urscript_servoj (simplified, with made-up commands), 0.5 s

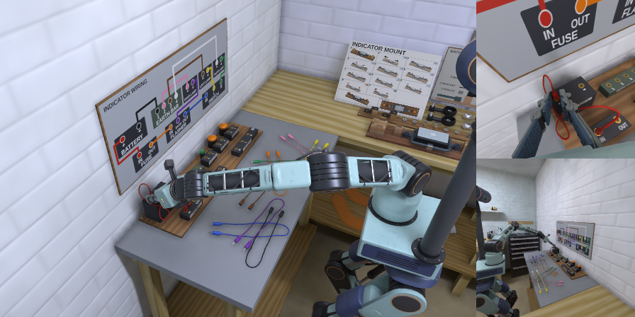R joints -59 62 -51 74 3 25 57, 752 252 119, 73 -24 -64, -31 -95 0, 20. Torso joints 341. Base. Camera 147 967 1009, 31 -71 -63, -92 -40 0
servoj([-1.0319, 1.0737, -0.8847, 1.2940, 0.0482, 0.4292, 0.9997])
rq_move(217)
set_torso([0.341])
set_base([0.000, 0.000, 0.0000])

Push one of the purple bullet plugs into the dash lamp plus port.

servoj([-1.0745, 0.9580, -0.8763, 1.3400, 0.0695, 0.5237, 1.0046])
rq_move(218)
